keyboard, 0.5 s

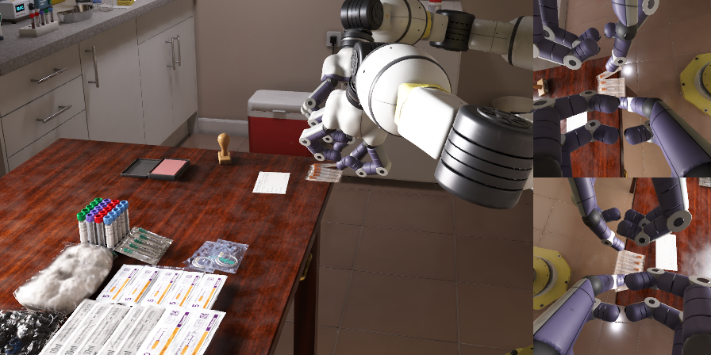R 178 594 1631, -19 86 -47, -98 -19 4, 0, tips 0 0 235, 29 18 173, -29 18 173, -29 -18 173. L 177 608 1537, -11 84 54, 92 29 -26, 0, tips 0 0 234, 29 -18 173, -29 -18 173, -29 18 173. Camera 660, 0 39 92, 100 0 0

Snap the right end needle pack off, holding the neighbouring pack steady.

R> a47 f4 s41 q5 l4 L> d11 f8 s5 i1 q5 j2
